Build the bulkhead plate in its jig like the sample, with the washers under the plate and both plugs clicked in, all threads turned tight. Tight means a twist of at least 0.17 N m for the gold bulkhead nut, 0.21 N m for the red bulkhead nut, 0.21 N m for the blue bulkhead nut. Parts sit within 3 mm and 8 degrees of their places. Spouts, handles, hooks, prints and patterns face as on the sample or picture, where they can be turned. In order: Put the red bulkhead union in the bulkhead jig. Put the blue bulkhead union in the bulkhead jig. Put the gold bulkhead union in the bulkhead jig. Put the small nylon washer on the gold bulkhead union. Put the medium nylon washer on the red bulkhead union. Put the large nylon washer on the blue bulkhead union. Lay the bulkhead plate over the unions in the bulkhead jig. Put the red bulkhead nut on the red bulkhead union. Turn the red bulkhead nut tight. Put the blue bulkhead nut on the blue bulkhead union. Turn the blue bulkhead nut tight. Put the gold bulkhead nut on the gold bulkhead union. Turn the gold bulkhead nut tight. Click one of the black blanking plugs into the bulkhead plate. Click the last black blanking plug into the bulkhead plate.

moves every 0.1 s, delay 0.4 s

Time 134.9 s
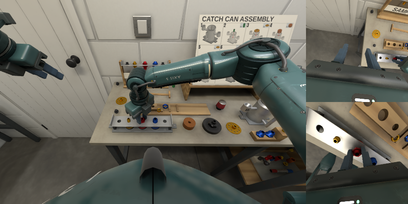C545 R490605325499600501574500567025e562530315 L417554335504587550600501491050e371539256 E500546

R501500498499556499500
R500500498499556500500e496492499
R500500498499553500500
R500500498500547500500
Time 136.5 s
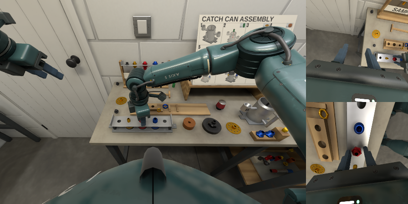C545 R490606325500600500532500405036e560525314 L417554335504587550600501491050e371539256 E500546

R500500501500447500500
R500500500500444500500
R500500500500444500500
R500500500501444499500
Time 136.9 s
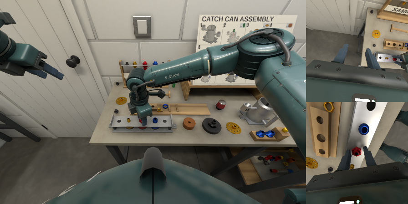C545 R490606325500600500556500417036e561526314 L417554335504587550600501491050e371539256 E500546

R500500500501444499500
R500500499500445500500
R500500500500444500500
R500500500500444500500
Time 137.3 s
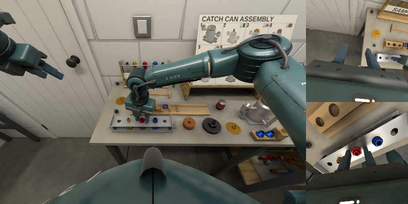C545 R490606325499600500599500483036e562529314 L417554335504587550600501491050e371539256 E500546

R500500500500444499500e500500500
R500500500500445499500
R500500500500444500500
R500500500500444500500
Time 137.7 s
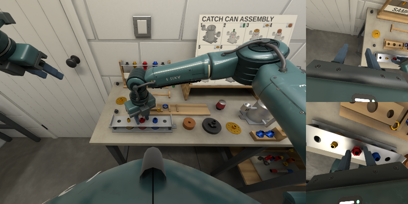C545 R490606325500600501579500562036e562531315 L417554335504587550600501491050e371539256 E500546

R500500500500444500500
R500500500500444500500
R501500500500444499500
R500500500500445499500
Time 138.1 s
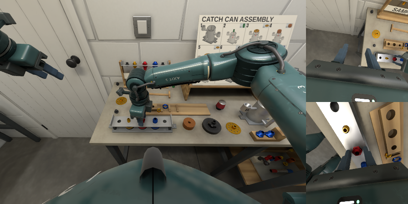C545 R490606325500600500507500600036e562532315 L417554335504587550600501491050e371539256 E500546

R499500500500443500500
R500500500500444500500
R501500500500444499500
R500500500500444499500e498499500
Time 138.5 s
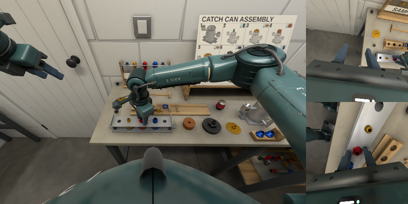C545 R490606325500600501431500572036e563533315 L417554335504587550600501491050e371539256 E500546

R500500500500445500500
R500500501500450500500
R500500500500457500500
R500500500500475500500
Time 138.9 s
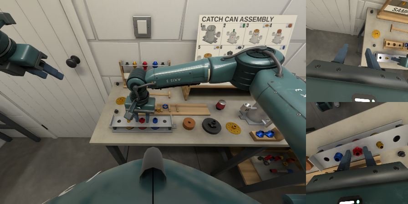C545 R490606325500600500400500497036e563535315 L417554335504587550600501491050e371539256 E500546

R501500500500491500500
hold
R500500500
hold
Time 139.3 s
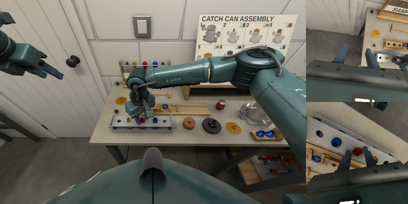C545 R490605325499600500428500430036e563535315 L417554335504587550600501491050e371539256 E500546

hold
hold
R499500500
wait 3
R500500500500500500464
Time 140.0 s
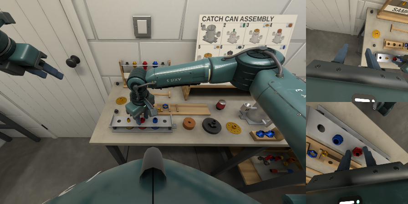C545 R490605325499600500434500425036e564535315 L417554335504587550600501491050e371539256 E500546

hold
hold
hold
R500500500500508500500
R500500500500523500500
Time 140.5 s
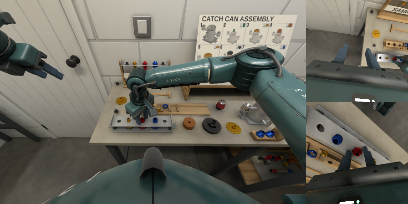C545 R490605325499600500434500425029e563535315 L417554335504587550600501491050e371539256 E500546

R500500500500537500500
R500500500500548500500
R500500500500554500500e498496500
R501500500500555500500
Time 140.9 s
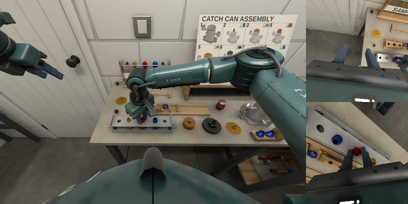C545 R490605325499600500431500428025e563535315 L417554335504587550600501491050e371539256 E500546

R501500500500556500500
R501500500500556500500
R501500500500556500500
R501500500500557500500e498496500
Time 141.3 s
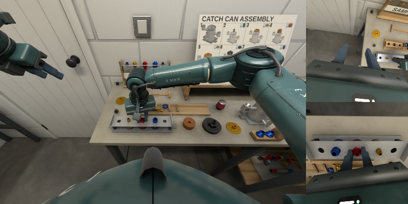C545 R490606325500600500401500486025e563534315 L417554335504587550600501491050e371539256 E500546

R501500500500556500500
R501500500500556500500
R502500500500556500500
R502500500500556500500
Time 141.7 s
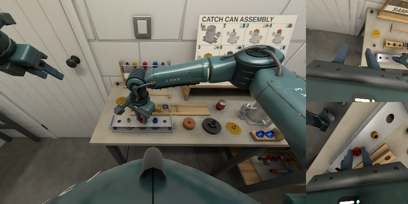C545 R490606325500600500423500564025e563534315 L417554335504587550600501491050e371539256 E500546

R502500500500556500500e500493499
R502500499500556500500
R501500499500556500500
R501500499499556500500
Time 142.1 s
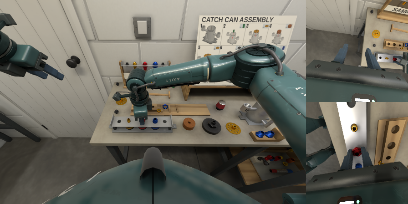C545 R490606325499600500496500600025e563533315 L417555335504587550600501491050e371539256 E500546

R501500499499556500500
R501500499499556500500
R501500499500551500500
R501500499500544500500
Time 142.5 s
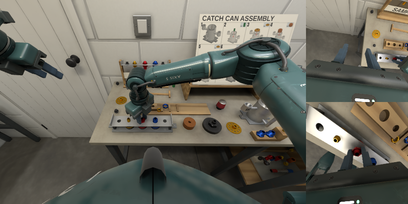C545 R490605325499600501572500570025e562530314 L417554335504587550600501491050e371539256 E500546

R501500499500530500500
R501500499499514500500
hold
hold
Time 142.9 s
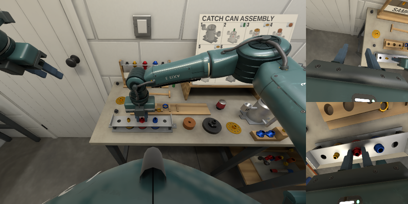C545 R490605325500600501600500496025e562529314 L417554335504587550600501491050e371539256 E500546

R501500499500502500510
hold
hold
hold
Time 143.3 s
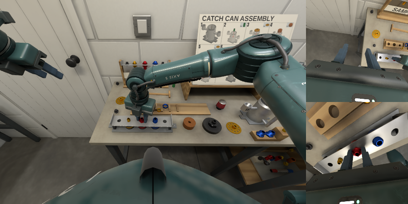C545 R490605325500600501596501470025e562528314 L417554335504587550600501491050e371539256 E500546

R499499500
R499492500
R500485500500499500500
R503484502500497500500
R505488504500494500500
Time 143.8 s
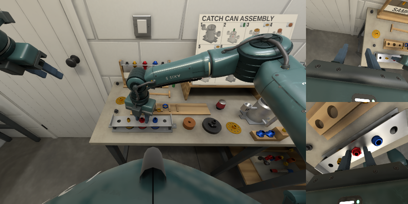C545 R490605325500600501595501469035e562528314 L417554335504587550600501491050e371539256 E500546

R506493506500488500500
R507496508500482500513
R510497511500476500500
R513499514500472499500
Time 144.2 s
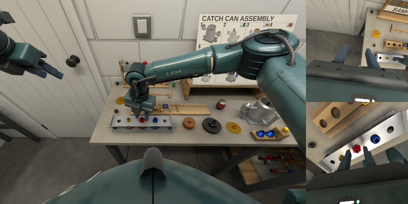C545 R490600325500600501596501471035e563526314 L417554335504587550600501491050e371539256 E500546

R517500518500467499500
R521502522500464500500e515503499
R524504525500462500500
R525505526500461500500
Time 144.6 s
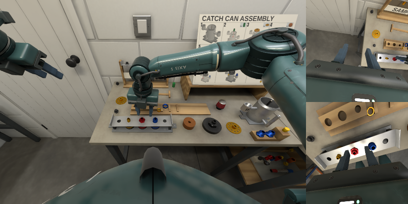C545 R494598329499600501600501496047e566525314 L417554335504587550600501491050e371539256 E500546

R524507525500461500500
R524508525500461499500
R522509523500462499500
R520509521500463500500
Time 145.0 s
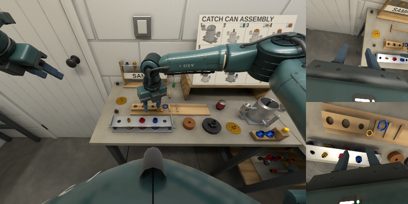C545 R502599338500600501589500546048e572528314 L417554335504587550600501491050e371539256 E500546

R515509516500466500500
R511507512501470500500
R507506507501476500500
R505505505500481500500
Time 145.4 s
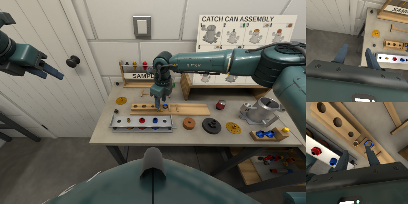C545 R512602349500600500549500587048e577532313 L417554335504587550600501491050e371539256 E500546

R502505503500487500500
R501504502500493500500
R500503500500497500500
R500501500
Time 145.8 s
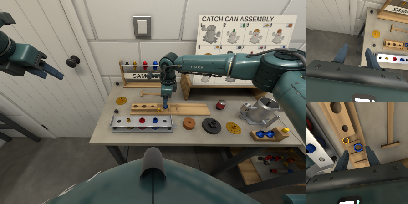C545 R517606355500600500507500600048e579535313 L417554335504587550600501491050e371539256 E500546

hold
hold
R501505499500500499493
R501510498
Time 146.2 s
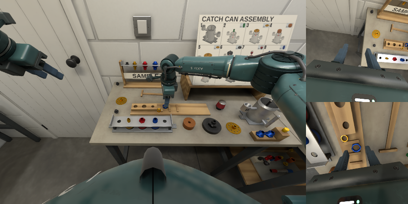C545 R518608356499600500494500600048e579536313 L417554335504587550600501491050e371539256 E500546

R501512498
R500510500
R500508500
R500507500
R500505500
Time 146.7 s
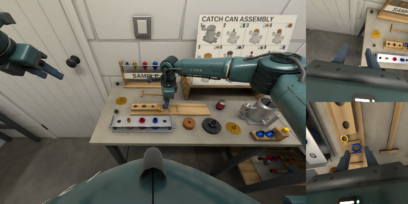C545 R518610355500600500493500600041e578537313 L417554335504587550600501491050e371539256 E500546

R500504500
hold
hold
R500500500500500500460
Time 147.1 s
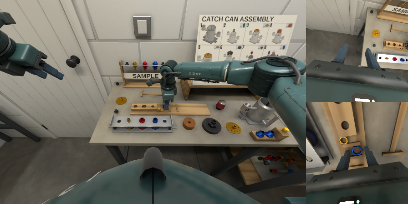C545 R518613355500600500493500600041e578539313 L417554335504587550600501491050e371539256 E500546

hold
hold
hold
hold
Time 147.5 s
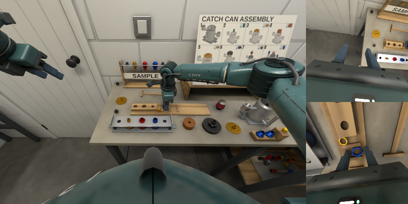C545 R518615355500600500493500600041e578540313 L417554335504587550600501491050e371539256 E500546

hold
R500492500
R500484500500499500500
R498480498500495500500
R497482495500489500500
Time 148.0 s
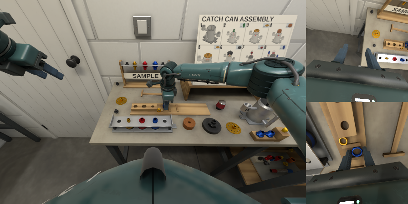C545 R518615355500600500493500600032e578540313 L417554335504587550600501491050e371539256 E500546

R496484493500481500500
R496487492499475500500
R494488490500469500500e502492499
R492488487500465500500e501490499
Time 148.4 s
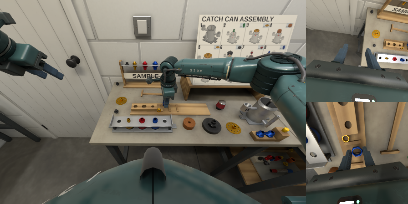C545 R518608354500600500488500599032e579537313 L417554335504587550600501491050e371539256 E500546

R490489483500461500500
R489490481499459500500
R489491480500458499500
R488492480500458500500
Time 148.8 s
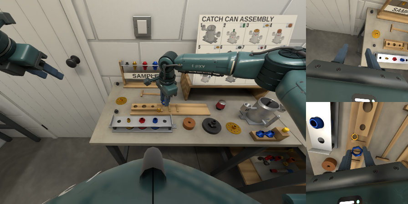C545 R516602350500600501450499586032e580534313 L417554335504587550600501491050e371539256 E500546

R488493479499458500500
R488495479499458500500
R488497480500458500500
R489498482500459500500
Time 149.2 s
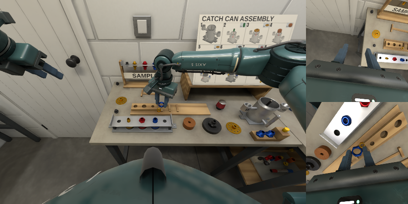C545 R511598342500600501409500541032e580531312 L417554335504587550600501491050e371539256 E500546

R491500484500460500500e495497501
R493501487500462500500
R494501490500467500500
R495501492500471500500
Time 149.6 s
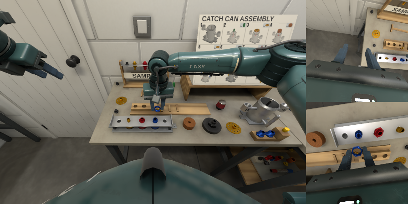C545 R506596333500600500402500479032e579531313 L417554335504587550600501491050e371539256 E500546

R497502495500477500500
R499502497500482500500
R499502498500488500500
R499502499500492500500
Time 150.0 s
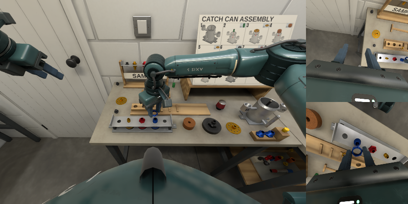C545 R503596328500600500426500432032e577530313 L417554335504587550600501491050e371539256 E500546

hold
hold
hold
R503503498
